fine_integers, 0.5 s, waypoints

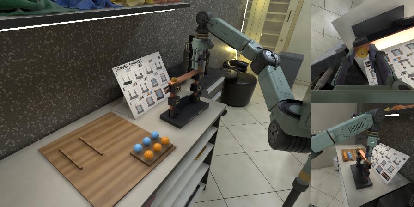R 717 -301 259, 0 1 -100, 45 90 1, 38. Base. Camera 295 705 625, 50 -71 -50, -81 -59 1
71661,-30120,25934,-7179,-30518,-122,3838,0,0,0

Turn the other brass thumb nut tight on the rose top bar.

71661,-30120,25934,-6522,-30652,-131,1241,16,-39,-1
